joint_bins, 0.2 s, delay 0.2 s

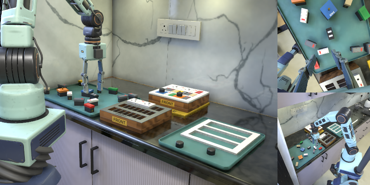R joints -22 19 -39 118 16 48 102, 427 -79 89, 0 0 -100, 78 -62 0, 56. Torso joints 333. Base. Camera -719 -489 421, 94 18 -28, 19 -98 3

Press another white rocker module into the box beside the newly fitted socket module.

132 133 132 130 133 121 123 104 128 128 128 128
